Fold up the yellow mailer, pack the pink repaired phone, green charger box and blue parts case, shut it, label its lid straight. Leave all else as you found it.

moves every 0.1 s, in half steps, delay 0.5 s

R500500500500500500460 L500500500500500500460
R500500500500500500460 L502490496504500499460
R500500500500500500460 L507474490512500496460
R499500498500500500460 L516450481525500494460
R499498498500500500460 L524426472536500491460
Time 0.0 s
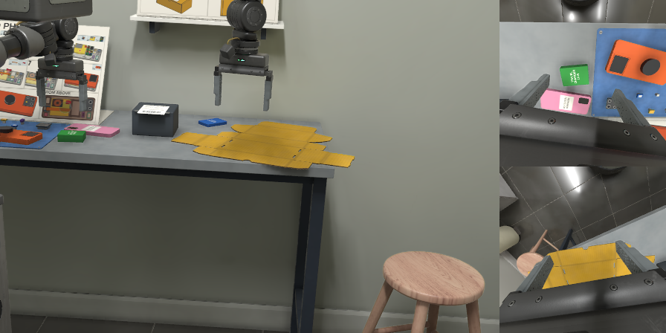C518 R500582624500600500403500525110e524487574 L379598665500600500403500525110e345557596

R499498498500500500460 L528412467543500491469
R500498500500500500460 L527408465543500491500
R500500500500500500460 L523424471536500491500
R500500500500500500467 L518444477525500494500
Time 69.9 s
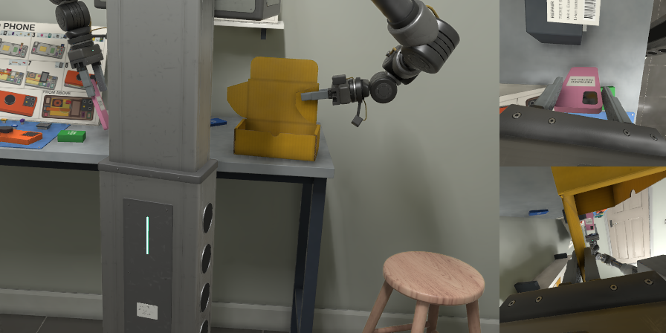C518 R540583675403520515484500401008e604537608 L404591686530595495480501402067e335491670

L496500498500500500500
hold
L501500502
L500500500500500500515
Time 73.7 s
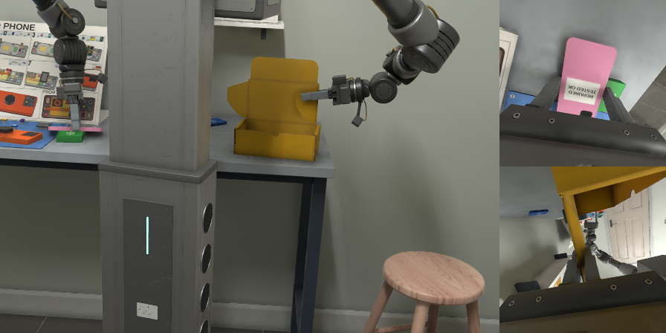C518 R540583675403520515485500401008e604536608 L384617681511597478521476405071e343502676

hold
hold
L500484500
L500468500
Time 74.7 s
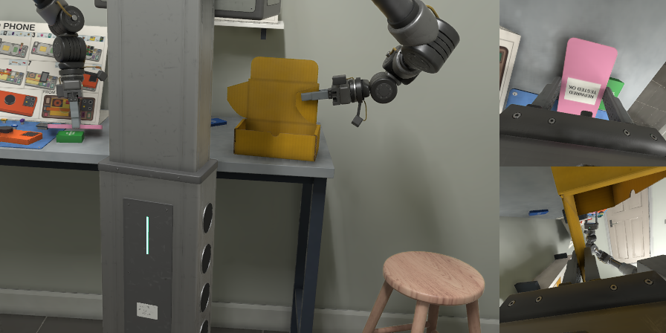C518 R540583675403520515485500401008e604536608 L384614681512597478520476405071e341500675

hold
L500476500503506500500
L502450499510512500500
L507418500517520500500
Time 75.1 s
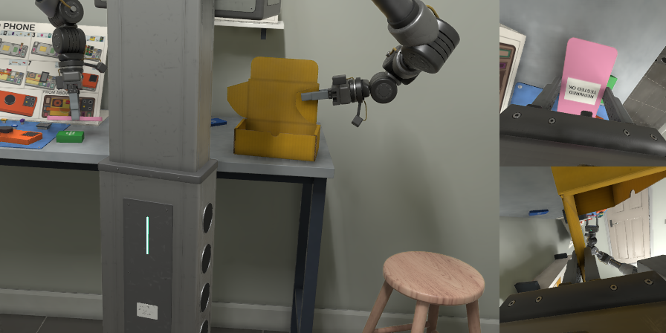C518 R540583675403519515484500401008e604536608 L384610681512597478521476405071e339498674

L516404495520524500500e472450476
L548416494517524500500e498464504
L582446489513520500500e531486542
L606474486508514501500
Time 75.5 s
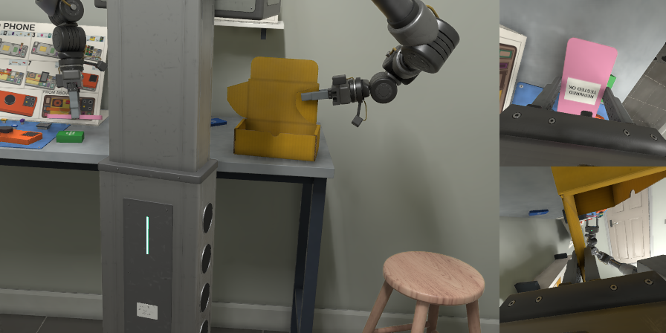C518 R540583675403519515485500401008e604536608 L384607681511597479518477404071e339497673

L615492487507510500500
L618500485506508501500
L615502484504508499500
L614500483504508499500e620524578
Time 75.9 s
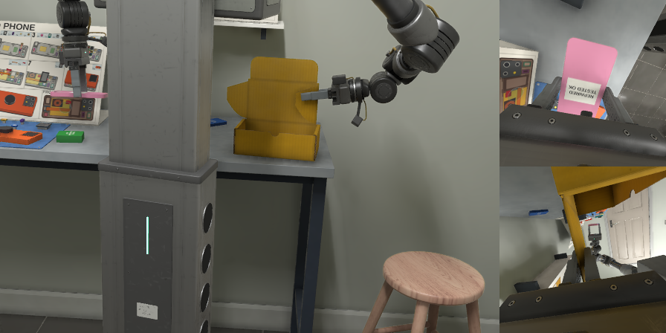C518 R540583674403520515484500401008e604536608 L390591680510599490504490401071e334489670

L615500484506508498500e632518571
L615500484507506500500
L615502484506506501500
L615502484504508499500
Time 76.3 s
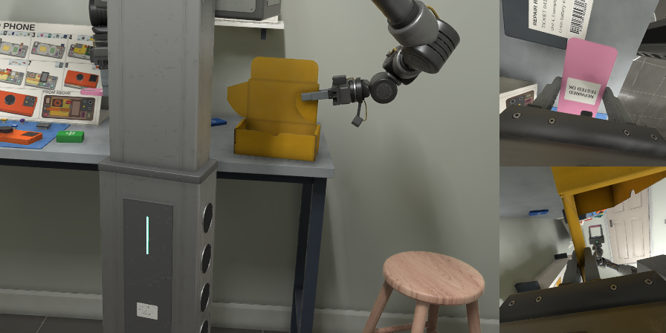C518 R540583675403519515485500401008e604536608 L412589677508600494496495400071e349492684

L617500483504508499500
L615500484506508498500
L615500484507506500500e645504507
L616502486506506501500e638502497
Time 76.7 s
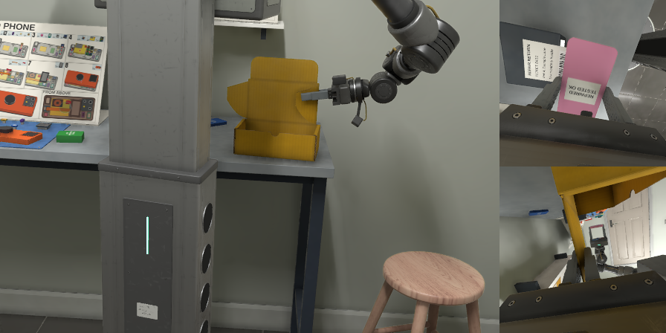C518 R540583675403520515485500401008e604536608 L434590673508600498492499400071e375496699

L616504486e630502488
L615506484502502499500
L615508484
L615506484
